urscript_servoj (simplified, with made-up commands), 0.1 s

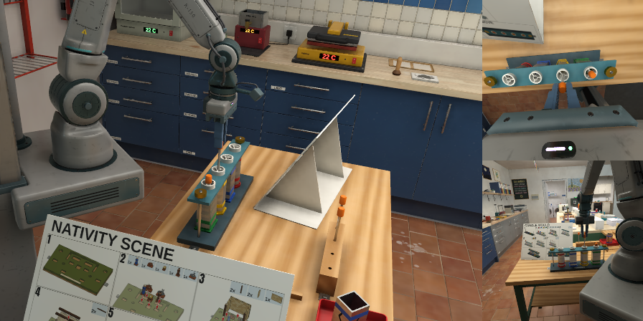R joints 0 10 -34 132 9 40 10, 355 -179 226, 0 0 -100, -77 -64 0, 14. Torso joints 575. Base. Camera -243 -1072 714, 54 71 -45, 82 -57 8
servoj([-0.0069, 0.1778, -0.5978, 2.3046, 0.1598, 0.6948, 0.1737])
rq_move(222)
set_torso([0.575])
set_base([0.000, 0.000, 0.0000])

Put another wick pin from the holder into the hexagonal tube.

servoj([0.0439, 0.2638, -0.5582, 2.3375, 0.2558, 0.5899, 0.0813])
rq_move(244)
